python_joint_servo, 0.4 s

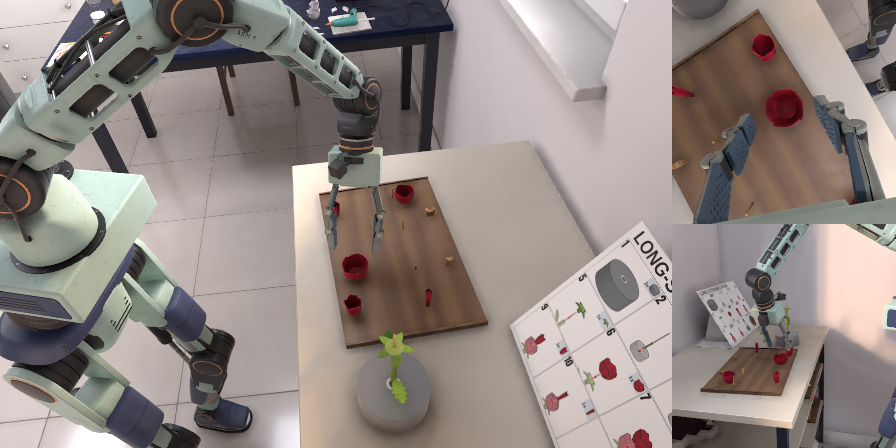R joints -24 53 18 90 -40 61 -29, 475 205 894, 1 -42 -91, -100 -4 1, 73. Torso joints 433. Base. Camera 624 -424 1629, -19 66 -73, 98 20 -8
arm.servo_j([-0.413, 0.931, 0.312, 1.576, -0.704, 1.060, -0.501])
arm.gripper.move(0.073)
torso.move(0.433)
base.move(0.000, 0.000, 0.000)

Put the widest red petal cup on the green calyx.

arm.servo_j([-0.409, 0.935, 0.310, 1.580, -0.708, 1.048, -0.502])
